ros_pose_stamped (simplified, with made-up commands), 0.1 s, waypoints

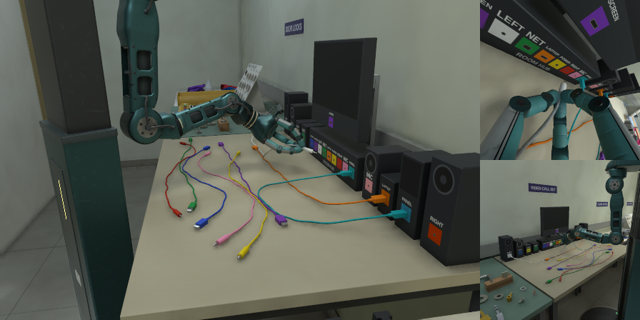R 439 -167 928, 38 -83 -41, -74 -54 40, 1, tips 0 -9 153, 8 5 153, -6 4 152. Base. Camera -306 -850 1210, 58 75 -30, 79 -62 -3
pose: {position: {x: 0.4387, y: -0.1673, z: 0.9283}, orientation: {x: 0.792, y: -0.281, z: 0.377, w: 0.389}}
gripper: {position: 0.0012}
thumb: {thumb_x: 0.0000, thumb_y: -0.0094, thumb_z: 0.1531}
index: {index_x: 0.0085, index_y: 0.0049, index_z: 0.1529}
middle: {middle_x: -0.0064, middle_y: 0.0037, middle_z: 0.1523}
base: {forward: 0.0000, left: 0.0000, turn_left: 0.000}

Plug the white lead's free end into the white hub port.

pose: {position: {x: 0.4614, y: -0.1528, z: 0.9226}, orientation: {x: 0.805, y: -0.182, z: 0.437, w: 0.359}}
gripper: {position: 0.0000}
thumb: {thumb_x: 0.0000, thumb_y: -0.0017, thumb_z: 0.1496}
index: {index_x: -0.0008, index_y: -0.0007, index_z: 0.1473}
middle: {middle_x: 0.0016, middle_y: -0.0005, middle_z: 0.1481}
base: {forward: 0.0002, left: 0.0000, turn_left: 0.001}
